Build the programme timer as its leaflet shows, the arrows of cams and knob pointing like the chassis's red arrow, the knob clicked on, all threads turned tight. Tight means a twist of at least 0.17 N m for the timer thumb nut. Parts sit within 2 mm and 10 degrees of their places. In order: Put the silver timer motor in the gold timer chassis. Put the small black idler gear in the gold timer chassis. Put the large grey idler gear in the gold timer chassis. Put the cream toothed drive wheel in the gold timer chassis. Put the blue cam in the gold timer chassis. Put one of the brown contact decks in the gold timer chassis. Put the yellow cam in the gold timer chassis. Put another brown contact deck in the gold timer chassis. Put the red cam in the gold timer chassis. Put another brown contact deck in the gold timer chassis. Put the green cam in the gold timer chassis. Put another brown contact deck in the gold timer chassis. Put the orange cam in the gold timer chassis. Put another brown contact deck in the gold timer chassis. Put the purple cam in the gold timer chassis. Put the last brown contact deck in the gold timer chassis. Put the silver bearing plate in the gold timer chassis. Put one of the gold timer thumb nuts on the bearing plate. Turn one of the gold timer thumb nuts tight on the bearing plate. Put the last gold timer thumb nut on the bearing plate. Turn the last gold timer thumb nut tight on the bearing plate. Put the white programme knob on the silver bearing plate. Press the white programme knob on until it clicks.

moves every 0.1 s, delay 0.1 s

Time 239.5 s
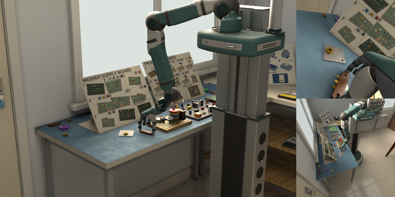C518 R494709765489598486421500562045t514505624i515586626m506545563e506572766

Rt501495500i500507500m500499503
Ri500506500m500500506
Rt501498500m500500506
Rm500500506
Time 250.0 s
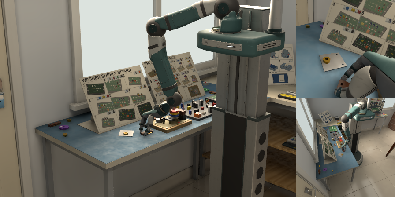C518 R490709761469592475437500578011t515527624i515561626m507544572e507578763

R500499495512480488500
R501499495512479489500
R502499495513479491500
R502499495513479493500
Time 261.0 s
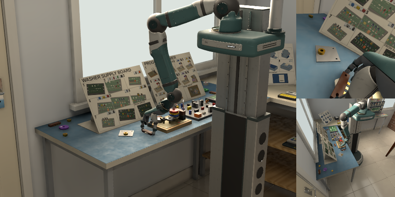C518 R496709766480596481432500573044t515505624i514585625m507544574e508575768

Rt500509500i501491500
R500495500m500500497
R500486500t501510500i501490500m500500497
R500477500m500500497
R500471499m500500497
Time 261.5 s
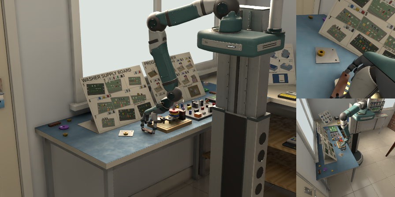C518 R496707766480596481432500573043t515506624i515584625m507544571e507572769

R500462497500499500500
R500450495500498500500m500500497
R500443493500498500500
R500443492500498500500
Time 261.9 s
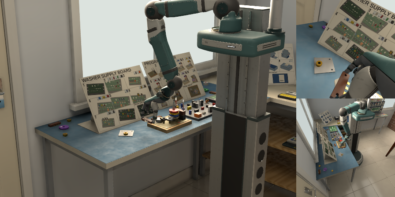C518 R496690766480596481431500573043t515506624i515584625m507544567e505557769

R500452493500498500500m500500497
R499465494
R499479496
R499491498m500501499
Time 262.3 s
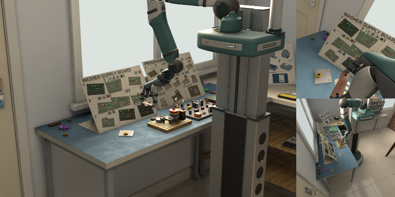C518 R496670763480596481429500571043t515506624i515584625m507544564e505536766

hold
R500500499500500500500
hold
B497500500
B488500500
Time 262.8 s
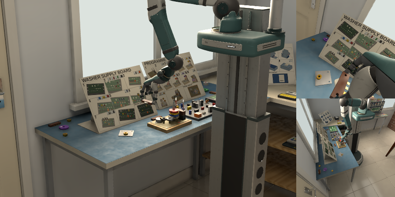C518 R496668762480596480429500571044t515506624i515584625m507545563e506534766

B474500500
B460500501
B450500501
B442500501
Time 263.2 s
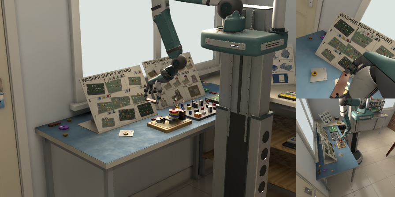C518 R503668769480596480429500571044t515506624i515584625m507545563e513534772

B438500501
B436500501
B438500501
B444500501
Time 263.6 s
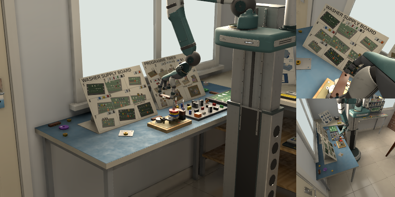C518 R521668787480596480429500570044t515506624i515584625m507545563e531534790

B453500501
B464500501
B477500501
B490500500
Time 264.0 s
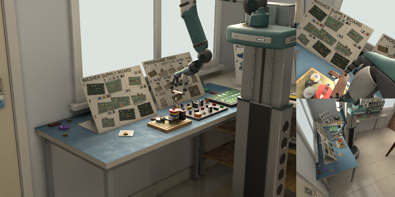C518 R537668801480596480429500570044t515506624i515584625m507545563e546534804

hold
hold
hold
hold
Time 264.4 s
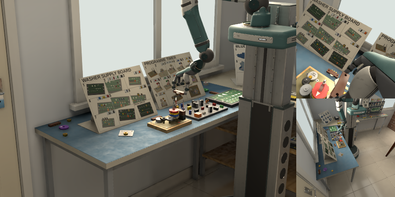C518 R538668802480596480429500570044t515506624i515584625m507545563e548534806

R502507502500501501500
R502515502500502501500
R501517503500502501500
R501514503500502501500
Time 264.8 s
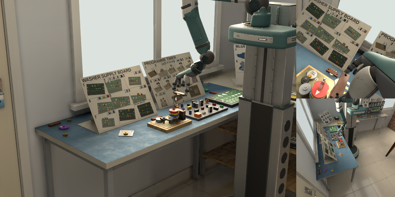C518 R539672803479596480430499571044t515506624i515584625m507545563e547540807

R501508502t502510500
R501503501
hold
hold
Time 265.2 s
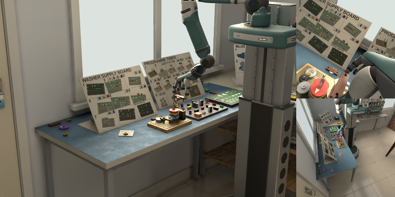C518 R539675804478596480431499572044t516506624i515584625m507545563e547542808

R500501500501499499500
R499502499501497498500
R499504499
R499505500
